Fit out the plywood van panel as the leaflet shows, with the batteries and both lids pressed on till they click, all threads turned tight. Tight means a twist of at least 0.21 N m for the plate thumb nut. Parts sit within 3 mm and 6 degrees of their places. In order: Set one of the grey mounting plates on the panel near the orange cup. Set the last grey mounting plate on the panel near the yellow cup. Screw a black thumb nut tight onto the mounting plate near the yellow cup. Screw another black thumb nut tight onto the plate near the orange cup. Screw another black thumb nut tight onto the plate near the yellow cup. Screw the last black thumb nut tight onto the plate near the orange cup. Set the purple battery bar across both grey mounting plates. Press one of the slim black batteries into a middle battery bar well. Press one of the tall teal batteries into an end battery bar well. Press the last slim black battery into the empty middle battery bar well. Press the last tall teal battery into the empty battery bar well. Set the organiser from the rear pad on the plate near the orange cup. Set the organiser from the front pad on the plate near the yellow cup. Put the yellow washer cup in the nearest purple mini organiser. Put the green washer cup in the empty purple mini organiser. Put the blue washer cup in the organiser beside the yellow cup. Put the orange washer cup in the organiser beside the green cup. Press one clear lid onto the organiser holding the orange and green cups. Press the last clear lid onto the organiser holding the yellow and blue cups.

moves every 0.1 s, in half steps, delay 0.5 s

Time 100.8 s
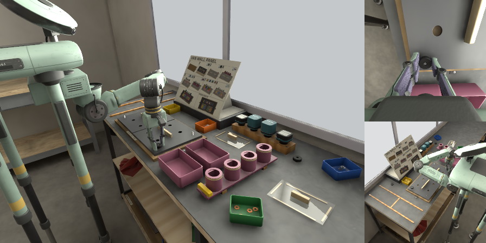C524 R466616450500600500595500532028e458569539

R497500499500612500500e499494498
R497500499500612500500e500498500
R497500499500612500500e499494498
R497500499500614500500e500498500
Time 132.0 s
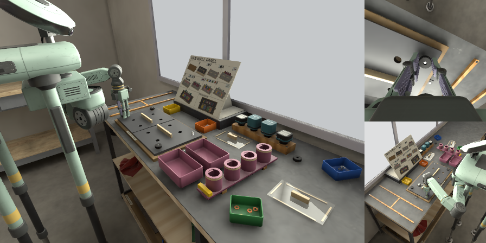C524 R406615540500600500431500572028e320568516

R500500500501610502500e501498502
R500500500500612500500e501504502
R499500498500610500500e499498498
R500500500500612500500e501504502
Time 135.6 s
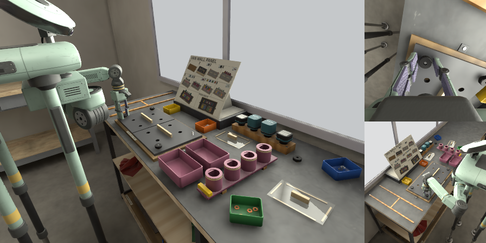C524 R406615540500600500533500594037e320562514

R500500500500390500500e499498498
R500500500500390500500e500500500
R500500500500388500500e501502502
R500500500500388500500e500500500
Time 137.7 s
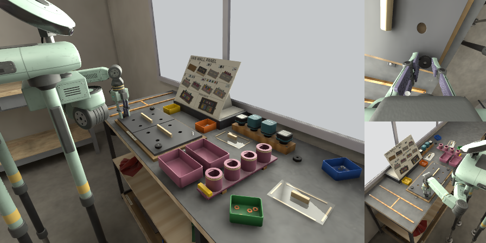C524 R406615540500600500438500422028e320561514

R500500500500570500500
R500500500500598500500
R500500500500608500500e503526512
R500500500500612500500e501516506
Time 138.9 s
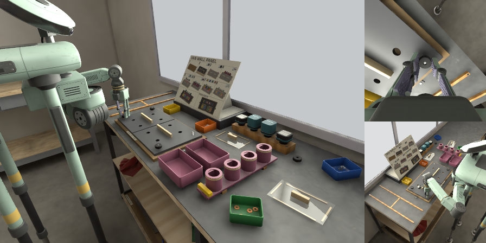C524 R406616540500600500412500547028e320568517

R499500498500608500500e499498498
R499500498501610502500e502504504
R499500498501612502500e500496500
R499500498500610500500e500502500
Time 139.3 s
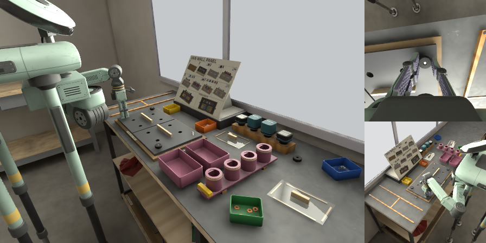C524 R406616540500600500486500599028e320568517

R497500499500610500500e498498496
R497500499500612500500e500506500
R497500499500608500500e502500499
R498500501500610500500e500502500
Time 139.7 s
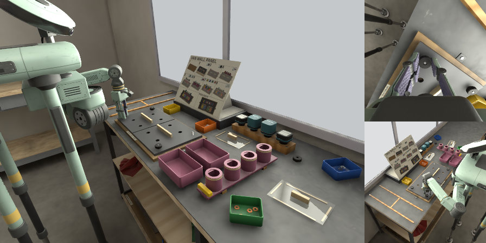C524 R406616540500600500555500583028e320569517

R498500501500610500500e499498498
R498500501500610500500e501506502
R498500501501610502500
R498500501500586500500
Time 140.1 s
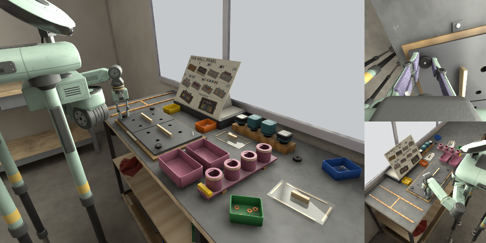C524 R406616540500600500599500515028e320569517

R498500501500542500500
hold
hold
R498500501501500502510
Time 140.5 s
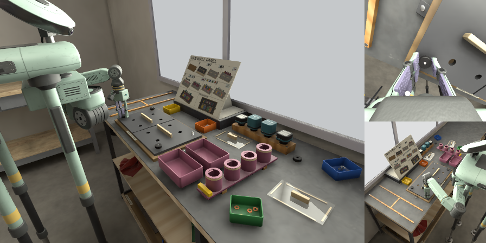C524 R406616540500600500578500437028e320572518

R498500501501500502509
R500500500
hold
R502500499499492498500
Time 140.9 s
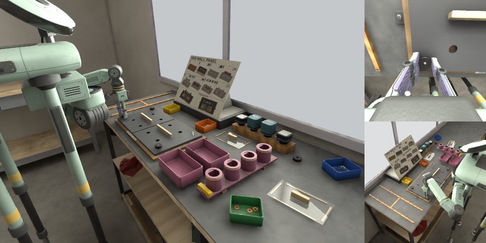C524 R406616540500600500556500417028e320574519

R500500500499452498500e497476488
R500500500500412500500
R500500500500394500500
R500500500500390500500
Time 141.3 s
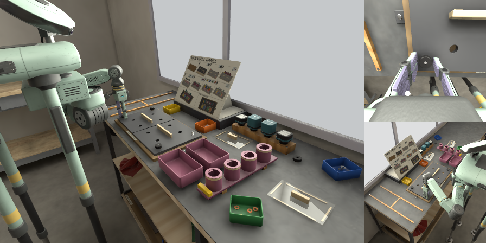C524 R406616540500600500556500417037e321574519

R500500500500392500500e500464485
R500500500500390500500e501482493
R500500500500390500500e499496498
R500500500500390500500e499498498
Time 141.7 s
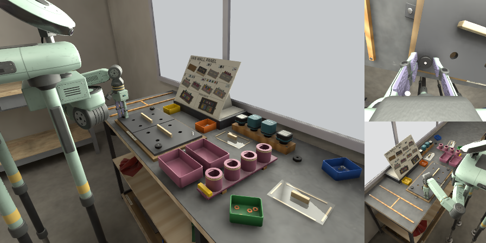C524 R406616540500600500591500460037e320567516

R500500500500390500500e498506501
R500498500500388500500e499508503
R500500500500390500500e498504501
R500500500500392500500e500500500
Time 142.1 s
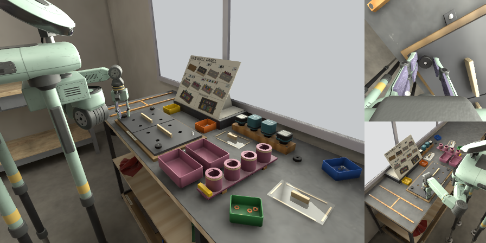C524 R406616540500600500595500530037e320562514

R500500500500390500500e499498498
R500500500500388500500e499498498
R500500500500390500500e499498498
R500500500500392500500e501504502
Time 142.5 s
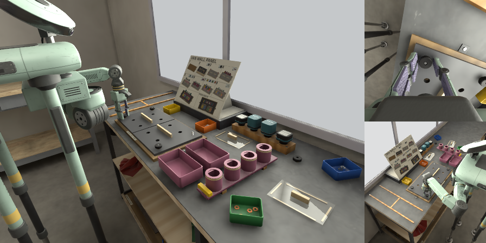C524 R406616540500600500532500595037e320563514

R500500500500390500500e501504502
R500500500500390500500e503500501
R500500500501388502500e501498502
R500500500500390500500e499498498
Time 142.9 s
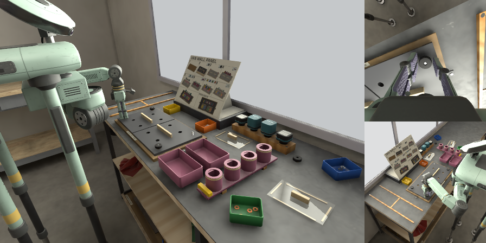C524 R406616540500600500461500592037e320562514

R500500500500390500500e499496498
R500500500500388500500e500498500
R500500500500390500500e501502502
R500500500500398500500e501506502
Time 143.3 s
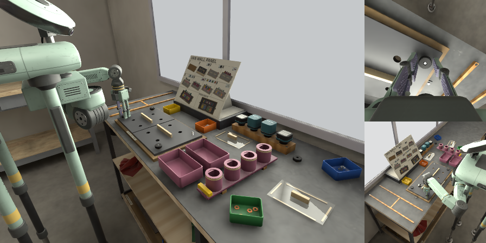C524 R406616540500600500406500533037e320562514

R500500500500436500500
R500500500500478500500
hold
hold
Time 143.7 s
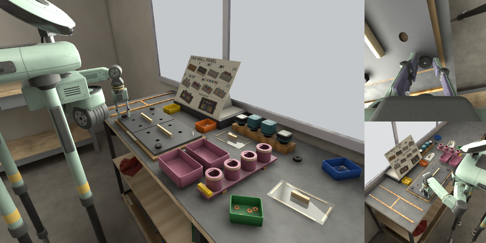C524 R406616540500600500412500452037e320562514

R500500500500502500487
hold
hold
hold
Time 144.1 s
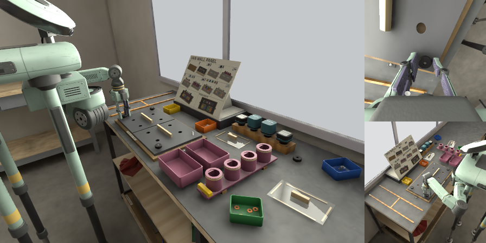C524 R406616540500600500437500422037e320562514

hold
hold
R500500500500500500493
R500500500500500500504
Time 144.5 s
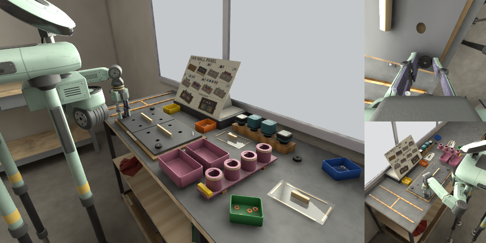C524 R406616540500600500437500423029e320562514

R500500500500508500500
R500500500500546500500
R500500500500588500500
R500500500500608500500e501530513
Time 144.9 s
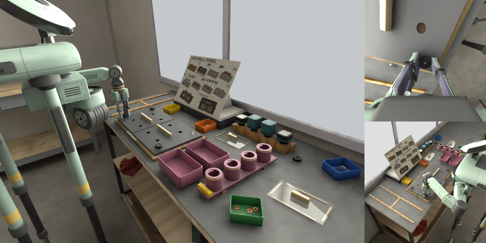C524 R406616540500600500437500422028e320562514

R500500500500608500500e501516506
R500500500500612500500e501502502
R499500498500610500500e500502500
R499500498500608500500e502498499
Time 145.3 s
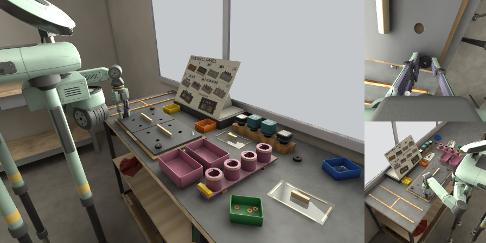C524 R406616540500600500414500448028e320566516

R499500498500610500500e500504500
R499500498500612500500e502498499
R499500498500610500500e500502500
R499500498500612500500e499498498
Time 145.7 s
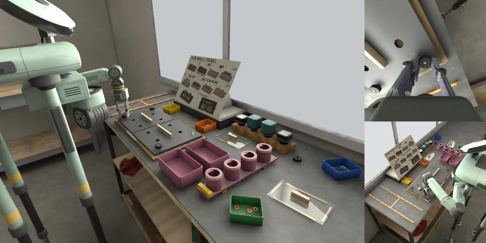C524 R406616540500600500402500518028e320568517

R499500498501612502500e501500502
R499500498501612502500e500496500
R499500498500610500500e500502500
R497500499500610500500e498498496
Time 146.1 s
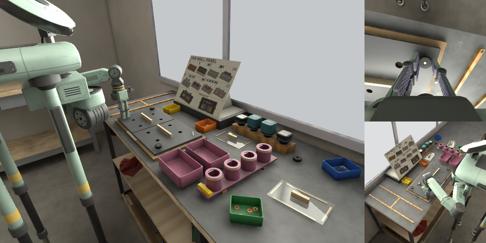C524 R406616540500600500447500585028e320569516

R497500499500610500500e502500499
R497500499500612500500e502500499
R500500500501610502500e499502503
R500500500501608502500e498498501
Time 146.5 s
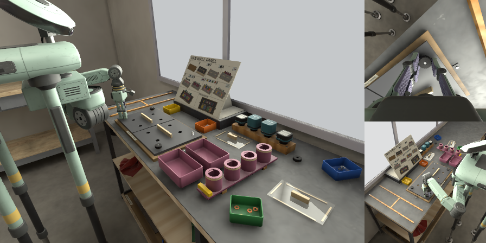C524 R406616540500600500528500596028e320569517

R498500501500610500500e502498499
R498500501500608500500e498496496
R498500501500610500500e500502500
R500500500500612500500
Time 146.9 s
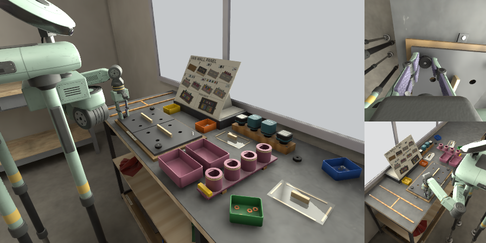C524 R406616540500600500590500544028e320569517

R500500500500604500500
R500500500500566500500e505526511
R500500500500524500500
hold
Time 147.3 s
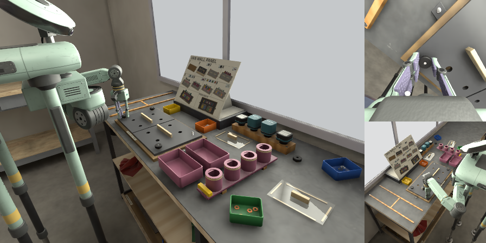C524 R406616540500600500593500464028e320569516

hold
R500500500500498500510
R500500500500498500509
hold
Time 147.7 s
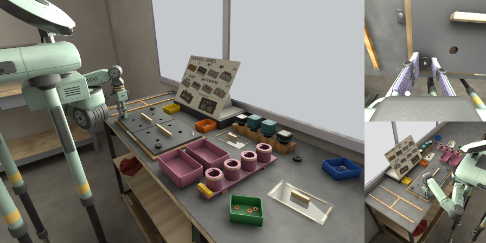C524 R406616540500600500556500417028e320574519

hold
R500500500500494500500
R500500500500454500500
R500500500500412500500
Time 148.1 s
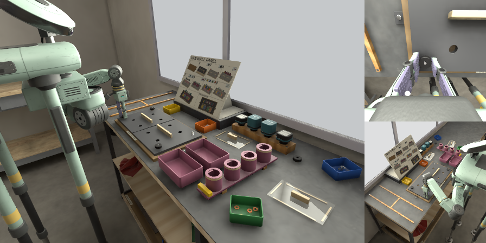C524 R406616540500600500556500417032e320574519

R500500500500392500500e496448480
R500500500500388500500
R500500500500390500500e500462485
R500500500500390500500e499484492
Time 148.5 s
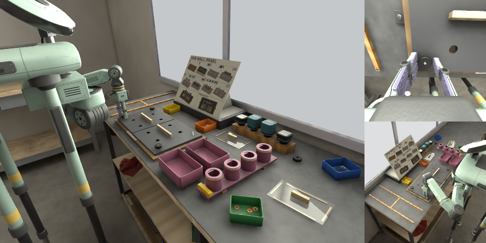C524 R406616540500600500561500421037e320573518

R500500500500388500500e499498498
R500500500500390500500e498504501
R500500500500390500500e501502502
R500500500500388500500e500500500
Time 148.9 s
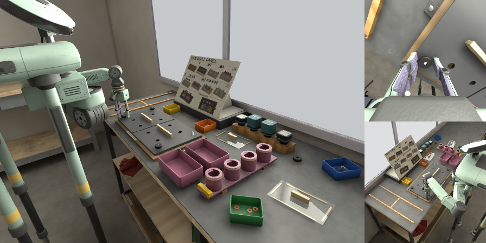C524 R406616540500600500599500489037e320562514

R500500500500388500500e499498498
R500500500500390500500e499498498
R500500500500390500500e498506501
R500500500500390500500e499508503
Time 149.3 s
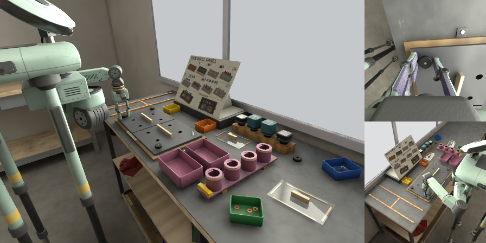C524 R406616540500600500575500566037e320562514

R500500500500390500500e500500500
R500500500500388500500e502496499
R500500500500388500500e500500500
R500500500500388500500e500502500
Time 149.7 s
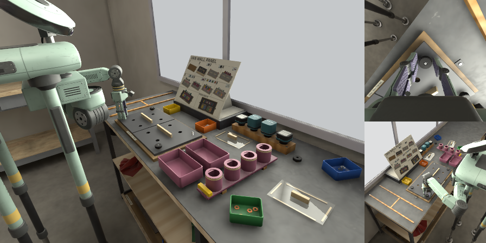C524 R406616540500600500500500600037e320562514

R500500500500390500500e502498499
R500500500501390502500e502502504
R500500500501390502500e499502503
R500500500500388500500e500502500
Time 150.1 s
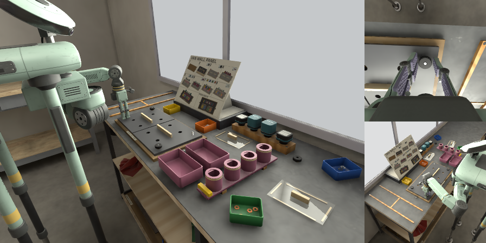C524 R406616540500600500419500559037e320562514

R500500500500392500500e500500500
R500500500500398500500e500500500
R500500500500434500500e498504501
hold
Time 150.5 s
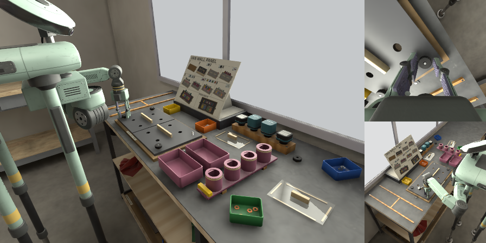C524 R406616540500600500401500489037e320563514

hold
hold
R500500500500500500483
hold
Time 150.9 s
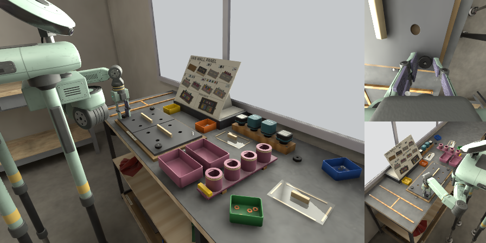C524 R406616540500600500438500422037e320563514

hold
hold
hold
hold
hold
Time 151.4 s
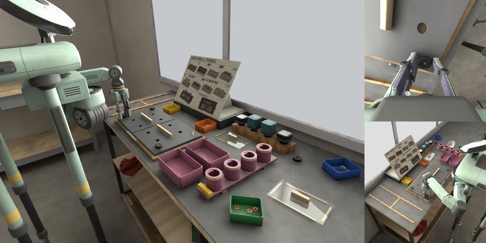C524 R406616540500600500439500421036e320563514

hold
R500500500500500500490
hold
R500500500500524500500
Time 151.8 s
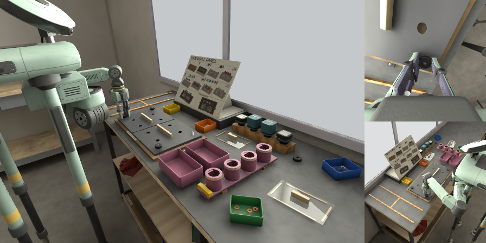C524 R406616540500600500439500421028e320563514

R500500500500568500500
R500500500500598500500
R500500500500606500500e501516506
R500500500500608500500e501504502
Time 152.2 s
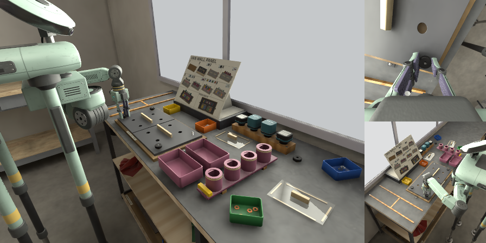C524 R406616540500600500439500421028e320563514

R500500500500610500500e499496498
R500500500500608500500e500500500
R500500500500608500500e499496498
R500500500500608500500e499508503
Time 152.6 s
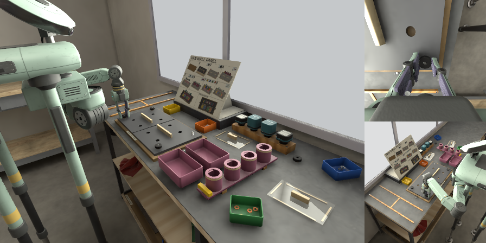C524 R406616540500600500407500463027e320569517

R499500498500608500500e500502500
R499500498500606500500e500504500
R499500498500608500500e501494497
R499500498500610500500e500502500
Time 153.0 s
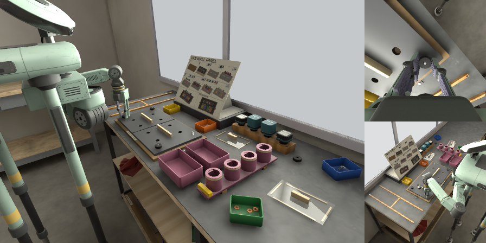C524 R406616540500600500415500552027e320568517

R499500498500610500500e499498498
R499500498500610500500e500504500
R499500498500610500500e498494496
R499500498500606500500e500502500
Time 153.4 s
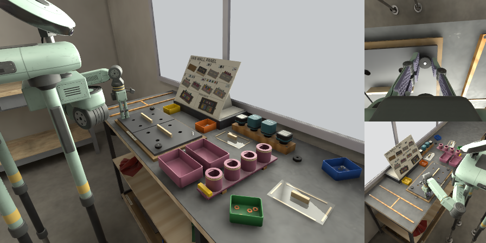C524 R406616540500600500469500595027e320569517

R499500498500606500500e499498498
R499500498500610500500e500502500
R497500499500608500500e501508502
R497500499500600500500e501496497
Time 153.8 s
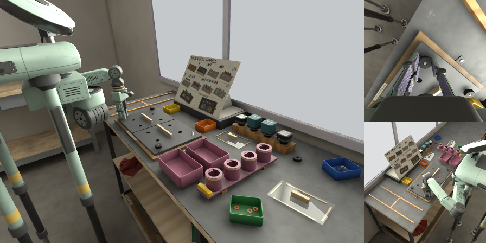C524 R406616540500600500549500587027e320569517

R497500499500580500500
R498500501500568500500e499512503
R498500501500560500500e498490494
R500500500500560500500
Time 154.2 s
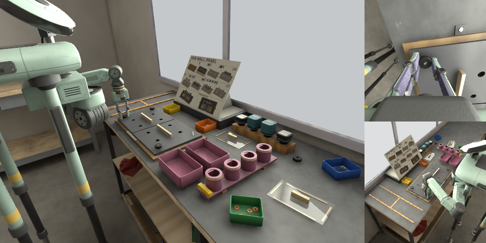C524 R406616540500600500597500524027e320569517

R498500501500562500500e502510504
R498500501500548500500
hold
R498500501500506500500
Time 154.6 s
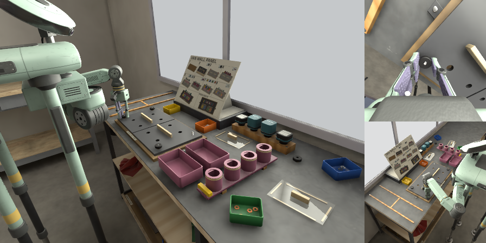C524 R406616540500600500594500466027e320569517

hold
hold
R498500501500512500500
R498500501500522500500
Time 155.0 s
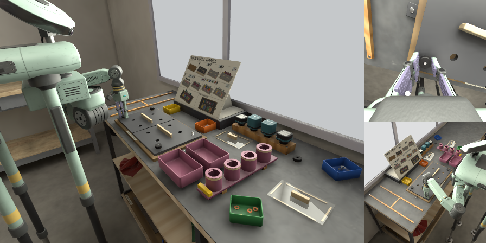C524 R406616540500600500575500433027e320571518

R498500501500516500500
hold
hold
R498500501500502500512
